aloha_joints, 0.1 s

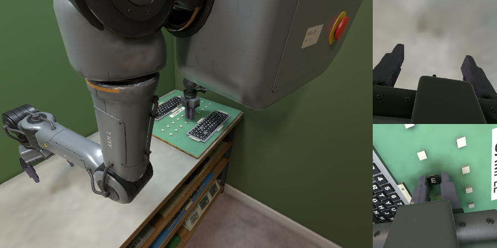R joints 9 3 4 78 -51 -87 -50, 461 -237 35, 0 0 -100, 100 10 0, 22. L joints 5 2 22 94 1 -100 -23, 433 408 104, 0 0 -100, 0 -100 0, 94. Torso joints 595. Base. Camera -187 342 606, 62 -53 -58, -65 -76 0
[0.089, 0.040, 0.382, 1.640, 0.024, -1.738, -0.408, 1.00, 0.165, 0.056, 0.076, 1.367, -0.886, -1.516, -0.867, 0.23, 0.595, 0.000, 0.000, 0.000]

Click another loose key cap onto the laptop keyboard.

[0.089, 0.040, 0.382, 1.640, 0.024, -1.738, -0.408, 1.00, 0.165, 0.059, 0.072, 1.364, -0.884, -1.509, -0.867, 0.23, 0.595, 0.000, 0.000, 0.000]
